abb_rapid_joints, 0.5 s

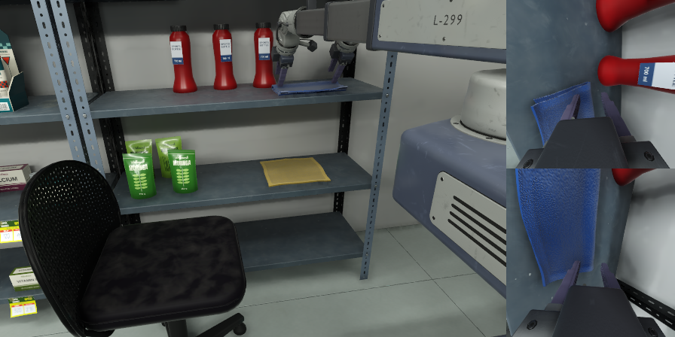R joints -17 169 171 -16 -49 -67, 921 52 849, 68 0 -73, 73 0 68, 40. L joints 6 153 158 6 -47 81, 921 247 848, 68 0 -73, 73 0 68, 40. Torso joints 534. Camera -247 513 1028, 91 -13 -40, -15 -99 -3
T_ROB_R: MoveAbsJ [-17.4,169.5,171.5,-15.6,-49.2,-66.7], vmax, fine, tool0;
T_ROB_R: g_MoveTo 39.8;
T_ROB_L: MoveAbsJ [6.2,153.3,157.9,5.8,-47.2,81.4], vmax, fine, tool0;
T_ROB_L: g_MoveTo 40.4;
Set_torso [534.1];

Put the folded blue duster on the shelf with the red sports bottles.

T_ROB_R: MoveAbsJ [-20.8,112.4,114.4,-23.0,-44.0,-59.4], vmax, fine, tool0;
T_ROB_L: MoveAbsJ [7.5,93.4,97.8,8.9,-40.4,78.3], vmax, fine, tool0;
